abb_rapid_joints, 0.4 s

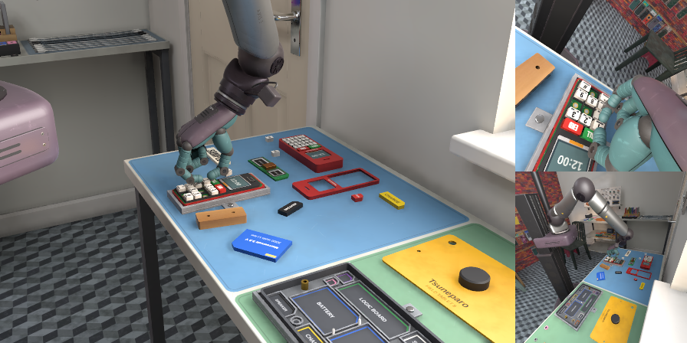R joints 37 68 33 87 -19 68 -146, 435 -67 19, 0 0 -100, -83 55 0, 2, tips 18 34 106, 19 57 108, 7 45 62, -10 43 56, -22 42 51. Torso joints 745. Base. Camera -260 -647 450, 76 51 -41, 56 -83 0
MoveAbsJ [36.7,68.0,33.1,86.9,-19.5,68.3,-145.8], vmax, fine, tool0;
g_MoveTo 1.7;
Set_thumb [17.8,34.3,106.2];
Set_index [18.9,57.1,107.8];
Set_middle [6.7,45.0,62.4];
Set_ring [-10.5,42.6,56.1];
Set_little [-22.1,42.1,51.0];
Set_torso [745.1];
Set_base [0.0,0.0,0.0];

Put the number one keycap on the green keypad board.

g_MoveTo 4.3;
Set_thumb [17.7,32.4,106.2];
Set_index [18.8,59.2,108.1];
Set_middle [6.7,45.2,63.1];
Set_ring [-10.6,42.7,55.8];
Set_little [-21.7,42.2,51.1];
Set_base [-0.2,-0.1,0.0];
